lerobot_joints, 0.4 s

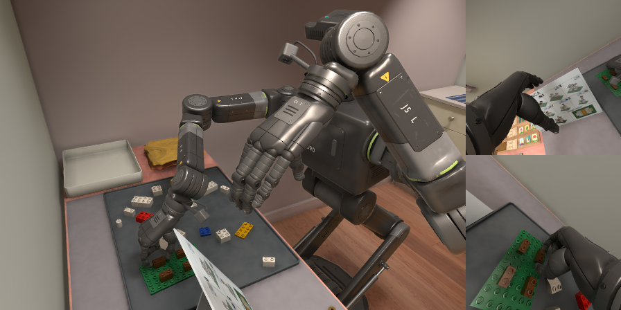R joints 98 16 -104 79 55 -63 77, 628 -24 32, 1 0 -100, 100 -1 1, 21, tips 14 22 124, 15 70 125, 7 45 63, -10 42 56, -22 42 51. L joints 111 42 -51 90 71 -111 38, 525 259 397, 0 0 -100, -100 0 0, 96, tips 15 12 123, 21 -106 124, 4 -106 125, -13 -107 122, -28 -104 102. Torso joints 205. Base. Camera 782 545 656, -48 -73 -48, -84 54 2
{"right_j1.pos": 98.2, "right_j2.pos": 15.7, "right_j3.pos": -104.2, "right_j4.pos": 79.4, "right_j5.pos": 55.4, "right_j6.pos": -63.2, "right_j7.pos": 77.4, "right_grip.pos": 22, "right_thumb_x.pos": 14.3, "right_thumb_y.pos": 21.5, "right_thumb_z.pos": 123.9, "right_index_x.pos": 14.7, "right_index_y.pos": 69.7, "right_index_z.pos": 125.3, "right_middle_x.pos": 6.7, "right_middle_y.pos": 44.9, "right_middle_z.pos": 63.0, "right_ring_x.pos": -10.0, "right_ring_y.pos": 42.2, "right_ring_z.pos": 56.0, "right_little_x.pos": -21.8, "right_little_y.pos": 41.6, "right_little_z.pos": 50.9, "left_j1.pos": 110.7, "left_j2.pos": 42.3, "left_j3.pos": -51.0, "left_j4.pos": 89.8, "left_j5.pos": 71.2, "left_j6.pos": -111.1, "left_j7.pos": 37.8, "left_grip.pos": 100, "left_thumb_x.pos": 15.0, "left_thumb_y.pos": 12.0, "left_thumb_z.pos": 123.1, "left_index_x.pos": 21.1, "left_index_y.pos": -105.7, "left_index_z.pos": 124.2, "left_middle_x.pos": 4.0, "left_middle_y.pos": -106.2, "left_middle_z.pos": 125.3, "left_ring_x.pos": -12.5, "left_ring_y.pos": -106.9, "left_ring_z.pos": 121.5, "left_little_x.pos": -28.1, "left_little_y.pos": -104.4, "left_little_z.pos": 102.2, "t1.pos": 205.0, "forward.pos": 0.0, "left.pos": 0.0, "turn_left.pos": 0.0}

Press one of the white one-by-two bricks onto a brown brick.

{"right_j1.pos": 102.0, "right_j2.pos": 18.4, "right_j3.pos": -103.7, "right_j4.pos": 83.6, "right_j5.pos": 58.6, "right_j6.pos": -63.9, "right_j7.pos": 74.8, "right_grip.pos": 24, "right_thumb_x.pos": 14.4, "right_thumb_y.pos": 19.5, "right_thumb_z.pos": 123.9, "right_index_x.pos": 14.7, "right_index_y.pos": 72.9, "right_index_z.pos": 125.3, "right_middle_x.pos": 6.7, "right_middle_y.pos": 42.8, "right_middle_z.pos": 71.2, "right_ring_x.pos": -9.9, "right_ring_y.pos": 40.7, "right_ring_z.pos": 61.9, "right_little_x.pos": -21.4, "right_little_y.pos": 40.1, "right_little_z.pos": 55.6, "left_j1.pos": 110.7, "left_j2.pos": 42.3, "left_j3.pos": -50.9, "left_j4.pos": 89.8, "left_j5.pos": 71.2, "left_j6.pos": -111.2, "left_j7.pos": 37.8, "left_grip.pos": 100, "left_thumb_x.pos": 15.0, "left_thumb_y.pos": 12.0, "left_thumb_z.pos": 123.1, "left_index_x.pos": 21.1, "left_index_y.pos": -105.7, "left_index_z.pos": 124.2, "left_middle_x.pos": 4.0, "left_middle_y.pos": -106.2, "left_middle_z.pos": 125.3, "left_ring_x.pos": -12.5, "left_ring_y.pos": -106.9, "left_ring_z.pos": 121.5, "left_little_x.pos": -28.1, "left_little_y.pos": -104.4, "left_little_z.pos": 102.2, "t1.pos": 204.6, "forward.pos": -0.1, "left.pos": -0.1, "turn_left.pos": 0.0}
